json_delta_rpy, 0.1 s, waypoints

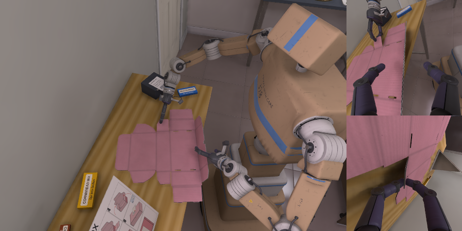R 518 -165 28, 28 76 -59, 0 62 79, 0, tips 0 -5 144, 0 8 145. L 311 48 69, 29 -77 -57, -92 -6 -38, 87, tips 0 52 146, 0 -52 147. Base. Camera 505 668 1067, -4 -64 -77, -100 5 1

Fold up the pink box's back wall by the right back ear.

{"right": {"position": {"x": -0.2, "y": 0.4, "z": -0.2}, "rotation": {"roll": 0.1, "pitch": 0.1, "yaw": 0.0}, "grip": 0.01, "thumb": {"thumb_x": 0.0, "thumb_y": 26.6, "thumb_z": -18.3}, "index": {"index_x": 0.0, "index_y": -41.3, "index_z": -31.5}}, "left": {"position": {"x": -1.2, "y": -1.1, "z": 12.1}, "rotation": {"roll": 0.0, "pitch": 0.0, "yaw": -0.1}, "thumb": {"thumb_x": 0.0, "thumb_y": 0.2, "thumb_z": 0.0}, "index": {"index_x": 0.0, "index_y": -0.6, "index_z": 0.2}}, "base": {"forward": 0.2, "left": 0.4, "turn_left": 0.0}}
